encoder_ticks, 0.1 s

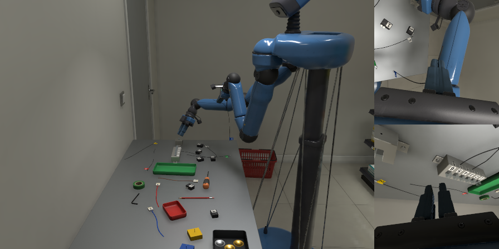R joints -13 42 46 31 -69 -62, 700 38 112, 21 55 -81, -93 36 0, 13. L joints -33 13 141 0 -110 -117, 452 -29 351, 58 -38 -72, 28 -73 62, 0. Torso joints 770. Base. Camera -445 1724 853, 52 -80 -32, -84 -54 -2
1902,2527,2573,2406,1262,1340,13,1669,2200,3656,2049,793,718,0,770,0,0,2048

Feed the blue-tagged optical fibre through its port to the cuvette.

1901,2526,2574,2405,1261,1340,13,1667,2192,3654,2047,797,718,0,770,0,0,2048
